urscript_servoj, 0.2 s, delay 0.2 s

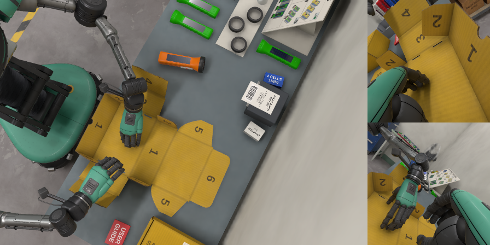R joints 71 40 -42 79 112 -71 -60, 597 -111 173, 14 43 -89, 9 89 44, 28, tips 15 25 125, 21 69 125, 4 67 126, -12 69 122, -28 71 109. L joints 67 28 -54 81 81 -71 -41, 570 42 16, 2 0 -100, -20 98 -1, 91, tips 14 5 125, 21 -101 125, 4 -101 124, -13 -102 122, -28 -99 105. Torso joints 190. Base. Camera 829 -69 1339, -7 16 -99, 91 42 0
servoj([1.2420, 0.6979, -0.7414, 1.3771, 1.9509, -1.2384, -1.0542]) # right
rq_move(181) # right
set_thumb([0.015, 0.025, 0.125]) # right
set_index([0.021, 0.069, 0.125]) # right
set_middle([0.004, 0.067, 0.126]) # right
set_ring([-0.012, 0.069, 0.122]) # right
set_little([-0.028, 0.071, 0.109]) # right
servoj([1.1663, 0.4924, -0.9509, 1.4069, 1.4052, -1.2337, -0.7141]) # left
rq_move(12) # left
set_thumb([0.014, 0.005, 0.125]) # left
set_index([0.021, -0.101, 0.125]) # left
set_middle([0.004, -0.101, 0.124]) # left
set_ring([-0.013, -0.102, 0.122]) # left
set_little([-0.028, -0.099, 0.105]) # left
set_torso([0.190])
set_base([0.000, 0.000, 0.0000])

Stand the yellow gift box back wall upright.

servoj([1.3459, 0.6095, -0.8651, 1.2482, 1.7491, -1.2601, -1.0915]) # right
rq_move(206) # right
set_thumb([0.015, 0.028, 0.125]) # right
set_index([0.021, 0.065, 0.125]) # right
set_middle([0.004, 0.065, 0.126]) # right
set_ring([-0.012, 0.066, 0.122]) # right
set_little([-0.028, 0.069, 0.109]) # right
servoj([1.1517, 0.4888, -0.9594, 1.3813, 1.4038, -1.2280, -0.7342]) # left
rq_move(9) # left
set_thumb([0.015, 0.006, 0.125]) # left
set_index([0.021, -0.100, 0.125]) # left
set_middle([0.004, -0.102, 0.125]) # left
set_ring([-0.012, -0.102, 0.122]) # left
set_little([-0.028, -0.101, 0.105]) # left
set_base([0.000, 0.000, -0.0001])
